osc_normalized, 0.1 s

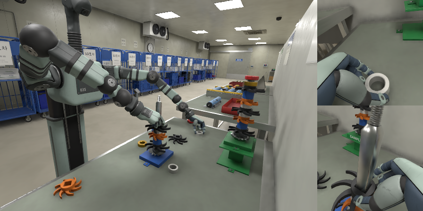R 567 -5 170, -2 62 -79, 100 3 -1, 23, tips 13 16 104, 13 66 105, 5 37 53, -9 36 47. L 694 352 16, 31 -53 -79, -86 -51 1, 25, tips 12 -10 105, 13 -59 106, 5 -37 61, -8 -34 54. Base. Camera 858 -573 437, -43 86 -27, 89 46 4

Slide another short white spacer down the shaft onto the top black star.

[0.000, 0.000, 0.000, 0.000, 0.000, 0.000, 0.79, 0.000, 0.000, 0.000, 0.000, 0.000, 0.000, 0.000, 0.000, 0.000, 0.000, 0.000, 0.000, -0.002, -0.001, 0.002, 0.000, 0.000, 0.000, 0.75, 0.000, 0.000, 0.000, -0.002, -0.007, 0.005, 0.000, 0.000, 0.000, 0.000, 0.000, 0.000, 0.000, 0.000, 0.000]
